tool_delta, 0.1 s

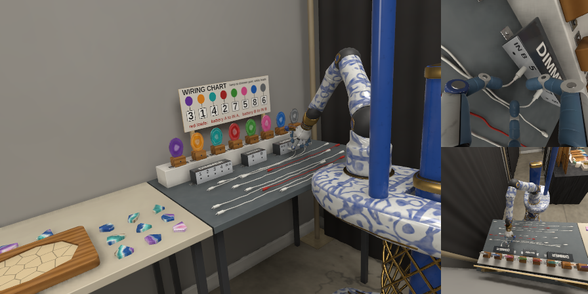R 360 479 1599, -27 81 52, 59 -29 75, 43, tips 0 -30 134, 25 15 133, -25 15 133. Base. Camera 1347, -3 26 96, 99 11 0

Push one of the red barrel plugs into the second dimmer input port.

R497512462487491522499t500501499i501501500m500500500 B500500500
